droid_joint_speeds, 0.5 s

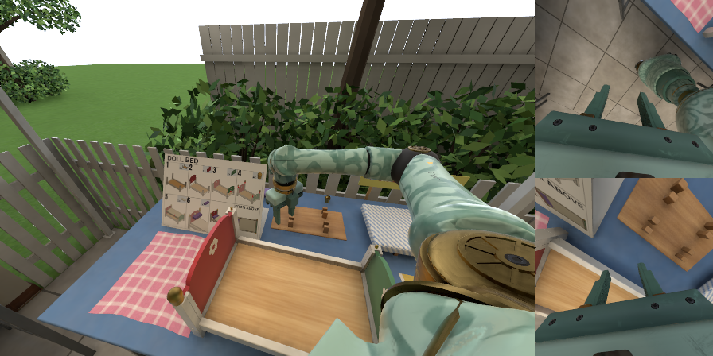R joints 81 69 -82 112 116 -108 79, 422 -358 952, -3 -4 -100, -4 -100 4, 49. L joints 76 75 -47 131 160 -145 86, 338 333 1103, -1 1 -100, -48 -88 0, 50. Torso joints 340. Base. Head -39 35. Camera 134 -56 1394, 64 -51 -57, -62 -78 0

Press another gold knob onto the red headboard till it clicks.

[-0.22, 0.14, 0.12, -0.35, -0.22, 0.05, -1.66, 0.53, 0.00, 0.00, 0.00, 0.00, 0.00, 0.00, 0.00, 0.54, 0.000, 0.000, 0.000, 0.000, 0.00, 0.00]
